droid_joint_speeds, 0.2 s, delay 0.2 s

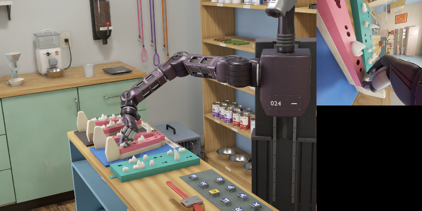R joints 86 128 -119 76 -15 55 21, 143 -614 67, 50 -39 -77, 62 79 0, 9, tips 13 23 104, 13 53 106, 6 37 58, -8 34 51, -18 34 46. Torso joints 712. Base. Camera 1787 19 712, -92 -27 -27, -27 96 -5

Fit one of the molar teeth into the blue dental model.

[-0.07, 0.02, 0.07, 0.05, 0.00, -0.01, 0.04, 0.75, 0.000, -0.001, 0.000, 0.000, 0.014, 0.001, 0.000, 0.001, 0.005, 0.000, -0.001, 0.008, -0.001, -0.003, 0.008, 0.000, 0.000, 0.000, 0.00]
